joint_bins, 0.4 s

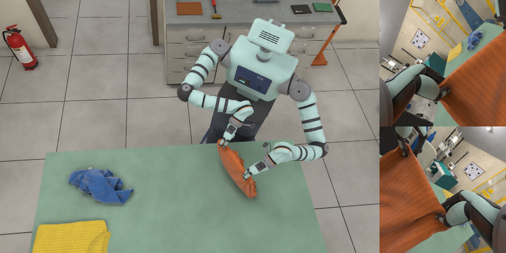R joints 87 24 -73 114 92 -144 162, 439 34 1068, 27 -4 -96, 95 -14 27, 2, tips 14 36 102, 17 51 106, 2 49 104. L joints 41 51 -18 114 76 -80 40, 537 195 1080, 27 -14 -95, -83 46 -30, 2, tips 14 -35 103, 18 -48 105, 5 -50 106. Torso joints 300. Base. Camera 1073 112 2289, -45 -20 -87, -49 87 6

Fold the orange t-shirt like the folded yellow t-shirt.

130 141 140 135 105 137 97 0 128 128 128 128 128 128 128 128 128 133 130 133 156 99 103 190 0 128 128 128 128 128 128 128 128 128 128 128 128 128
